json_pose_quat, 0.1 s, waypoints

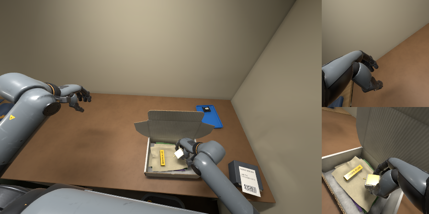R 367 -57 110, -17 19 -97, 88 48 -6, 14, tips 17 24 123, 25 64 124, 6 45 63, -14 42 57. L 426 407 360, 8 1 -100, -99 -11 -8, 40, tips 17 -19 124, 26 -75 125, 6 -75 125, -15 -75 121. Base. Head 9 49. Camera 128 12 746, 65 10 -75, 15 -99 0
{"right": {"position": [0.367, -0.057, 0.110], "rotation": [0.120, -0.509, -0.852, -0.038], "gripper": 0.014, "thumb": [0.017, 0.024, 0.123], "index": [0.025, 0.064, 0.124], "middle": [0.006, 0.045, 0.063], "ring": [-0.014, 0.042, 0.057]}, "left": {"position": [0.426, 0.407, 0.360], "rotation": [0.031, -0.746, 0.665, -0.026], "gripper": 0.040, "thumb": [0.017, -0.019, 0.124], "index": [0.026, -0.075, 0.125], "middle": [0.006, -0.075, 0.125], "ring": [-0.015, -0.075, 0.121]}, "base": [0.000, 0.000, 0.000], "head": [0.151, 0.852]}

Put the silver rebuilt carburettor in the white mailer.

{"right": {"position": [0.365, -0.030, 0.082], "rotation": [0.130, -0.530, -0.837, -0.050], "gripper": 0.001, "thumb": [0.019, 0.035, 0.121], "index": [0.024, 0.054, 0.121], "middle": [0.006, 0.045, 0.064], "ring": [-0.013, 0.042, 0.057]}, "left": {"position": [0.426, 0.407, 0.359], "rotation": [0.031, -0.743, 0.669, -0.025], "gripper": 0.039, "index": [0.026, -0.074, 0.125]}, "head": [0.160, 0.851]}
